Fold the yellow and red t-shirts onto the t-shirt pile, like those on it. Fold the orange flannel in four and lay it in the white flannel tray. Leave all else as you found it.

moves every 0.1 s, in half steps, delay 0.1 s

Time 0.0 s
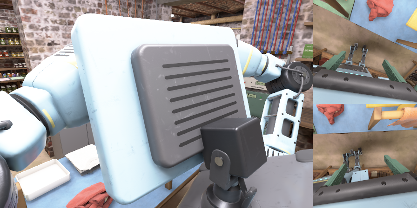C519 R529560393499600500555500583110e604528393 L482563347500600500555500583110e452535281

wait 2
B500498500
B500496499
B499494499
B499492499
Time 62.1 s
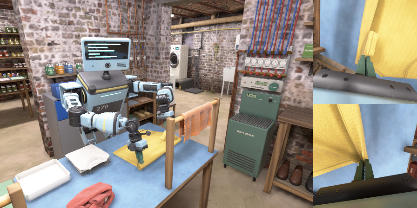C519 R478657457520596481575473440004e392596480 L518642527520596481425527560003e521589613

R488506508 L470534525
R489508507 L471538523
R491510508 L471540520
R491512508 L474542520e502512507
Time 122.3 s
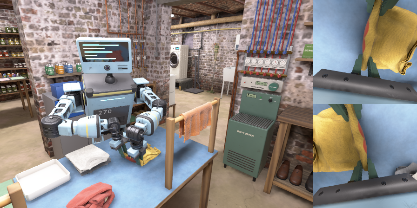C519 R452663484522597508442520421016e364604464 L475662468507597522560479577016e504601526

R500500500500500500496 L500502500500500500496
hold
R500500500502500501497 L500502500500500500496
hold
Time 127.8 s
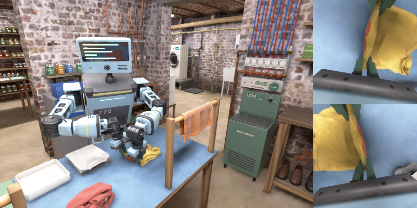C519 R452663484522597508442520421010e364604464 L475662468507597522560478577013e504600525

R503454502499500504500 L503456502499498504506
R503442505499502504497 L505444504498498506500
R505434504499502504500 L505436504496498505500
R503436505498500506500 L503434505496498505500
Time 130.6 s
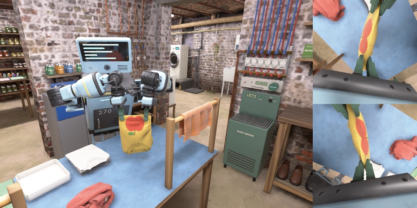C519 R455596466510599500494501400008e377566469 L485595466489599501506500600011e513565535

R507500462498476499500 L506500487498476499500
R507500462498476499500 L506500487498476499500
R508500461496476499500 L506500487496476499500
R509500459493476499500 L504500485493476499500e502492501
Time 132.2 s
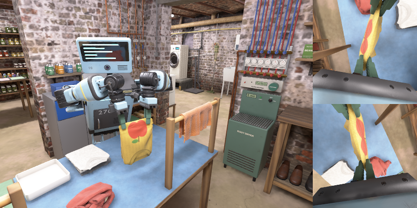C519 R460596441515599492543486411008e384567471 L487595456497598483457514589010e513563535

hold
hold
hold
hold
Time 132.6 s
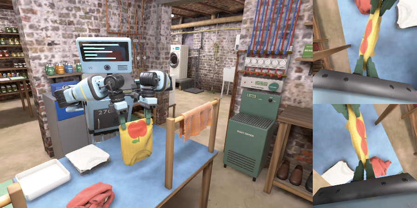C519 R460596441515599492543486411008e384567471 L487595456497598483457514589010e513563535

hold
hold
hold
hold
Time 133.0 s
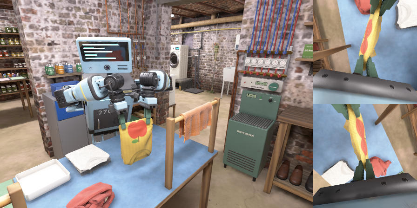C519 R460596441515599492543486411008e384567471 L487595456497598483457514589010e513563535

hold
hold
hold
hold
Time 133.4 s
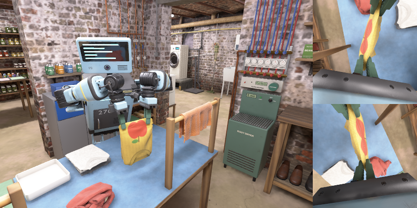C519 R460596441515599492543486411008e384567471 L487595456497598483457514589010e513563535

hold
hold
hold
hold
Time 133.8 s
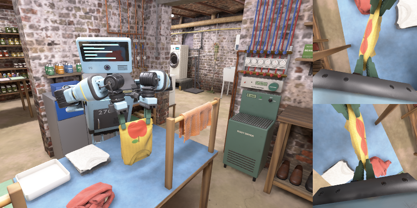C519 R460596441515599492543486411008e384567471 L487595456497598483457514589010e513563535

hold
B499499501
B498497502
B497493504
B496489505
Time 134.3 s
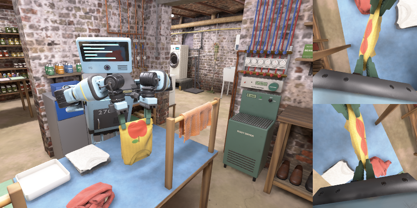C519 R460596441515599492543486411008e384567471 L487595456497598483457514589010e512563536

B495486507
B493483509
L500500500 B492481511
B491478512
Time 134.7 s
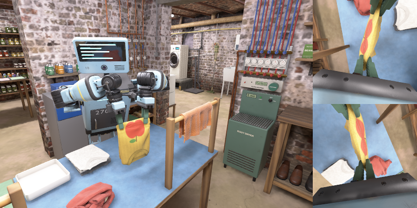C519 R456596442515599493546486412008e379567470 L483595457497598483454514588010e505563538

B489475513
B488472515
B488470517
B487468518
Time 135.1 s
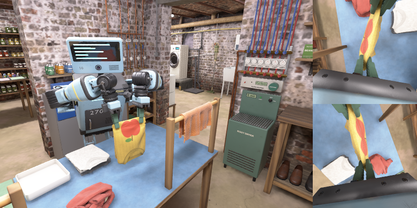C519 R451596443515599493549486414008e373567469 L477595460498598483451514586010e497563541

L500500500500500500506 B486466518
B486464519
B485463520
B485463520
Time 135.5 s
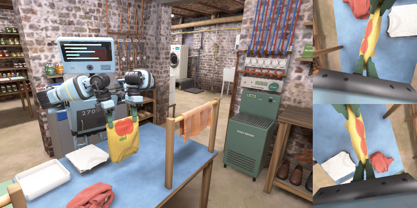C519 R443596445515599494554486417008e364567466 L468595463499598482446514583010e484563545

B485462520
B484461521
B484461521
B485462521
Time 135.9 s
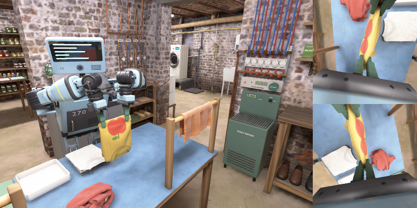C519 R434596446516599495559486420008e354567462 L458595466500598482441514580010e468563549

B485463520
B485463520
B485464519
B486466519
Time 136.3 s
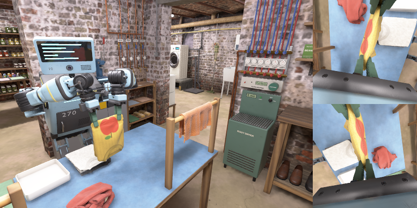C519 R424596447516599496564486425008e342567456 L446595468501598482436514575010e449563552

B487467518
B487469517
B488472515
B489474514
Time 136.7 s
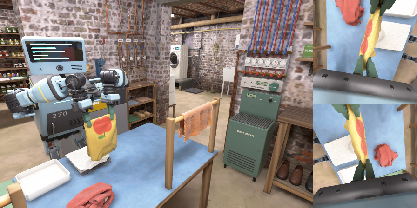C519 R417596447516599497568486428008e335567453 L438595469502598482432514572010e438563553

B490476513
B492479511
B493482510
B494485508
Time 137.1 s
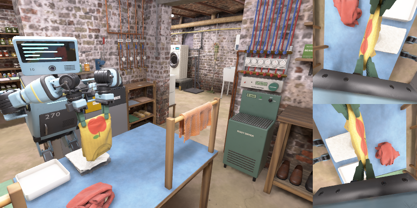C519 R410596446517599498571486431008e328567449 L430595470503598483429514569010e427563553

B495488506
L502500501 B496492504
B498495503
hold
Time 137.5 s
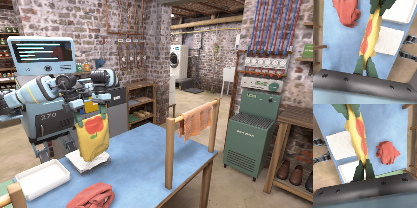C519 R408596446517599498572486432008e326567448 L427595470503598483428514568010e423563553

hold
hold
hold
hold
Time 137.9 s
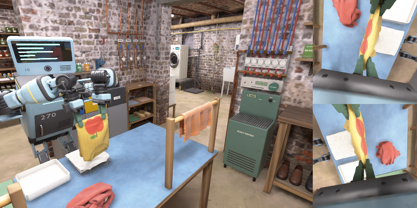C519 R408596446517599498572486432008e326567448 L428595470503598483428514568010e423563553

hold
hold
hold
hold
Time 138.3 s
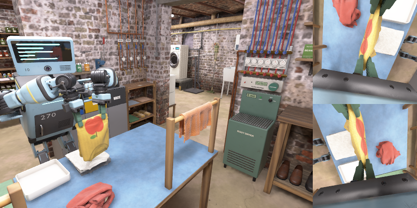C519 R408596446517599498572486432008e326567448 L427595470503598483428514568010e423563553

hold
hold
hold
hold
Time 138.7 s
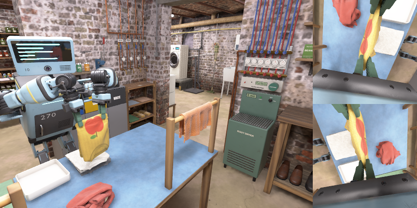C519 R408596446517599498572486432008e326567448 L427595470503598483428514568010e423563553

hold
hold
hold
R500504500495500496500 L501504498495500496500
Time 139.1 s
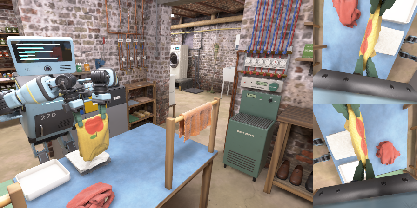C519 R408596446517599498572486432008e326567448 L427595470503598483428514568010e423563553

R500508497492500491500 L501508498492500491500
R500512497488500486500 L501512498487500487500
R500514497485500483500 L501514496485500483500
R500516497484500482500 L501514496484500482500
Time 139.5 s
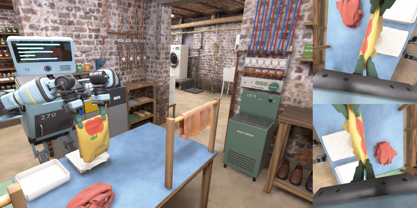C519 R408598446524597491570476433007e321569443 L428597469511596475430525566010e426564558

R501516496482500481500 L501514496482500481500
R501516496482500481500 L502514497482502481500
R500516497482500481500 L501514496481502482500
R500516497482500481500 L501516496482500484500
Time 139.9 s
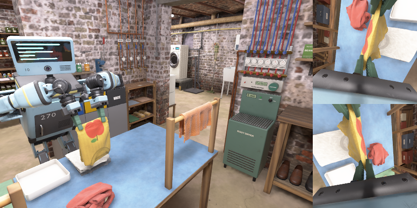C519 R408601445536591479566459437007e316571439 L428600469523591464434541563010e429565563

R500514497484500482500e476504486 L501516498484500482500e511502521
R500514497484500482500 L500514497482500481500e508498519
R500512497484502482500 L500510497484500482500
R501512498487502484500 L500510497487502484500
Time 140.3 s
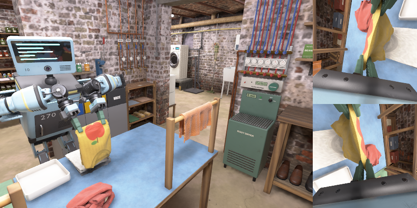C519 R408604444550580466558440444007e310574434 L428604468536580451442560555010e432566568

R501506498490500490500 L501506498490502490500
R500504500494500495500 L501504498
L500502500498500499500
hold
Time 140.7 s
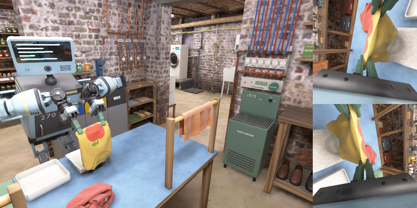C519 R408606444555574461553433448007e309575434 L428605467540574446447567552010e433567569

hold
hold
hold
hold
hold
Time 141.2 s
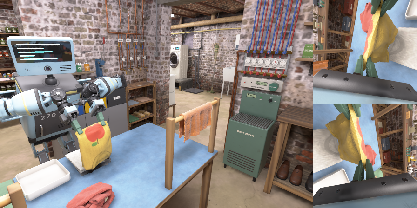C519 R408606444555574461553433448007e309575434 L428605467540574446447567552010e433567569

hold
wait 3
R495508503498500499500 L495506503498500499500
R488514506498500496500 L487514507495500496500
R479520511497500495500 L479520514497500495500
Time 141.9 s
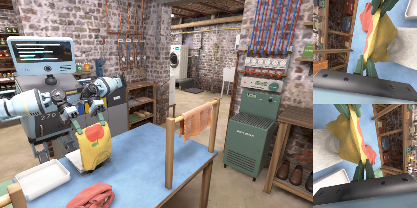C519 R407607445556573460552432449007e308576433 L427607468541573445448568551010e433568570

R471522518494500495500 L472520519497500495500
R469520524494500495500 L470518522494500495500
R469516526495500493500 L469516526494500495500
R469514529494500495500 L469514529497500495500e504498511
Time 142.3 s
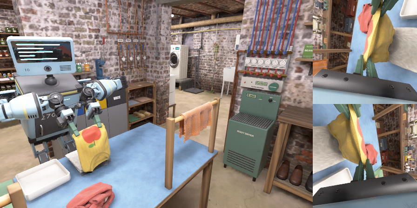C519 R400611450559569458549428452007e304578431 L420611473544569442450572548010e435569572

R469514529495500496500 L469514529497500495500e502498507
R469512529495500496500 L471512530495500496500e501500506
R469514529495500496500 L471514530495500496500e502500507
R471514530497500498500 L471514530
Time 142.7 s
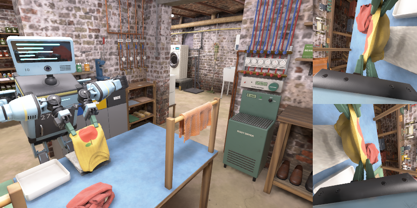C519 R394614455561565455547425454007e303579430 L414614479546566440453575546010e435569573

R472518529498500496500 L471518530498500496500
R473522527497500498500e501506498 L473522527498500496500
R473524527497500498500e504504501 L473524524497500498500
R475526526497500498500 L475526526497500498500
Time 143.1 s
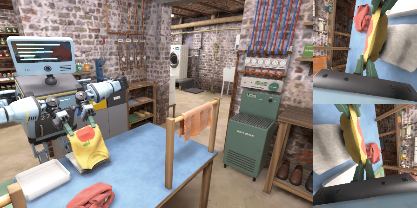C519 R388618462562563454545423456007e302580430 L408618485548563439455577544010e435570573

R477526525497500498500 L475528526
R476530524 L476532524498500499500
R477532523498500499500 L479532524497498498500
R480532522497500498500 L479532524498498496500
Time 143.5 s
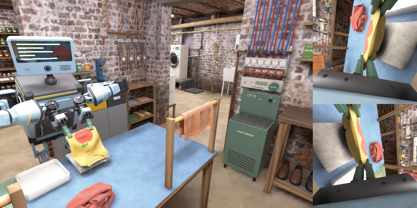C519 R383624468563561453544421457007e304583430 L403624491549561438456579543010e436574572

R480534522497500498500 L477534523498500496506
R480534522 L478536521
R479536519498500499500 L482536519498500499500e498516486
R484536518498500496500 L484536518498500499500
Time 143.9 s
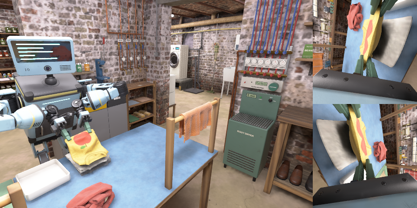C519 R378633473565559452543419459007e308590431 L398633496550559437458581541009e435579567

R484538518 L484538518498500499500
R486542514498500499500e515526507 L486542517498500499500
R490542513e517524508 L490544513
R493544509 L491544511500500497500
